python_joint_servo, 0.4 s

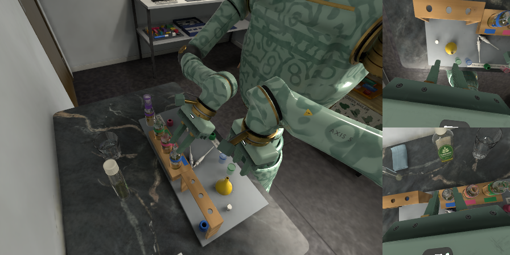R joints 56 3 -73 98 51 -118 111, 496 55 146, 61 4 -79, 7 -100 0, 32. L joints 87 54 -90 126 114 -106 96, 388 213 187, 0 0 -100, -15 -99 0, 30. Torso joints 322. Base. Camera 645 370 607, -35 -57 -74, -88 47 6
right.servo_j([0.981, 0.053, -1.273, 1.706, 0.898, -2.052, 1.936])
right.gripper.move(0.032)
left.servo_j([1.525, 0.944, -1.562, 2.195, 1.989, -1.842, 1.683])
left.gripper.move(0.030)
torso.move(0.322)
base.move(0.000, 0.000, 0.000)

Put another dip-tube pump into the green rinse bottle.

right.servo_j([0.971, 0.111, -1.249, 1.814, 0.957, -2.077, 1.883])
left.servo_j([1.526, 0.943, -1.562, 2.194, 1.990, -1.842, 1.684])
